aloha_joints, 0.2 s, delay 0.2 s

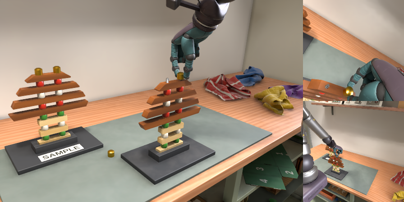R joints -55 26 -47 128 -1 1 34, 469 59 246, 0 0 -100, 97 -26 0, 3, tips 10 33 124, 21 57 125, 7 45 70, -10 42 62, -22 41 56. Torso joints 852. Base. Camera 29 537 394, 71 -62 -33, -64 -77 4
[-0.963, 0.454, -0.815, 2.238, -0.024, 0.013, 0.586, 0.03, 0.010, 0.033, 0.124, 0.021, 0.057, 0.125, 0.007, 0.045, 0.070, -0.010, 0.042, 0.062, -0.022, 0.041, 0.056, 0.852, 0.000, 0.000, 0.000]

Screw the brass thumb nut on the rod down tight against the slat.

[-0.964, 0.455, -0.816, 2.238, -0.024, 0.014, 0.586, 0.01, 0.017, 0.031, 0.124, 0.016, 0.060, 0.125, 0.007, 0.045, 0.069, -0.010, 0.042, 0.062, -0.022, 0.041, 0.056, 0.852, 0.000, 0.000, 0.000]
